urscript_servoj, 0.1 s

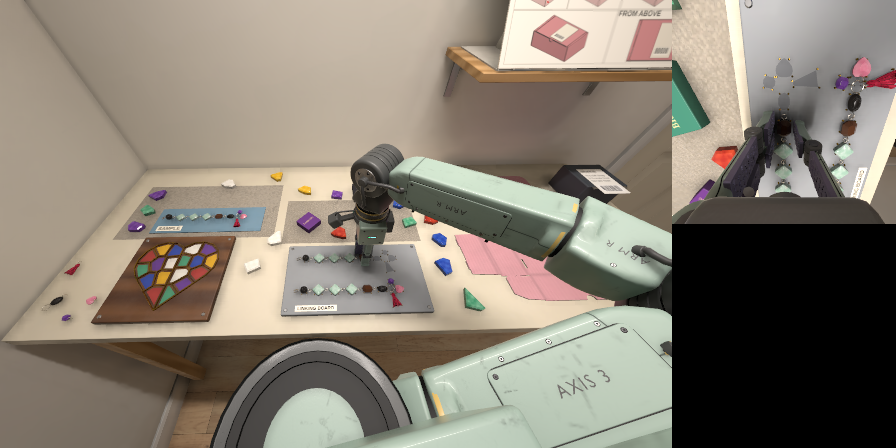R joints 94 107 -83 133 -73 83 -41, 536 -147 812, 0 0 -100, -98 17 0, 24. Torso joints 562. Base. Head -11 49. Camera 233 -15 1289, 65 -13 -75, -20 -98 0
servoj([1.6461, 1.8666, -1.4513, 2.3218, -1.2757, 1.4572, -0.7200])
rq_move(204)
set_torso([0.562])
set_base([0.000, 0.000, 0.0000])
set_head([-0.1975, 0.8467])

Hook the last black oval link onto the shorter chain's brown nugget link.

servoj([1.6468, 1.8680, -1.4473, 2.3210, -1.2721, 1.4591, -0.7210])
rq_move(184)
set_base([0.000, 0.000, 0.0003])
